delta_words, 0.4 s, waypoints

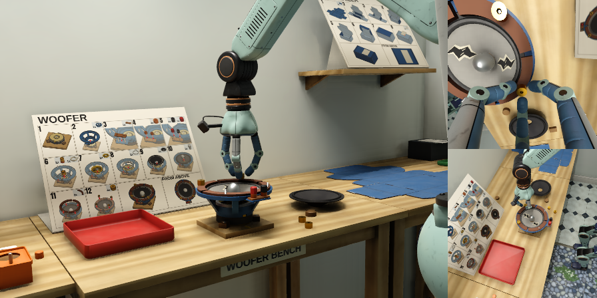R 34 205 1094, 0 100 1, 21 -1 98, 23, tips 0 -19 147, 17 10 147, -17 10 146. Base. Camera 321, 0 14 99, 100 3 0

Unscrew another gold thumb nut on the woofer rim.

R right 0 cw 48 close 1t500499500i500500500m500500500 B500500500
